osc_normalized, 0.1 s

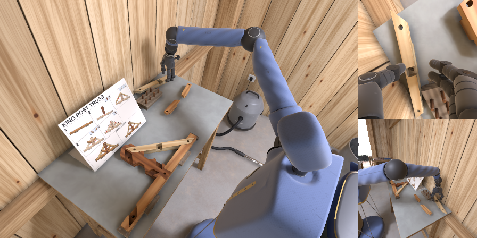R 962 -438 92, 15 -6 -99, -92 37 -16, 52, tips 0 -38 177, 15 36 178, -15 37 178. Base. Camera 192 523 1024, 36 -56 -74, -78 -62 10

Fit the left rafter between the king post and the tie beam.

[0.016, 0.011, -0.005, -0.005, -0.011, 0.018, 0.31, 0.000, 0.000, 0.000, 0.000, 0.000, 0.000, 0.000, 0.000, 0.000, 0.000, 0.000, 0.000]
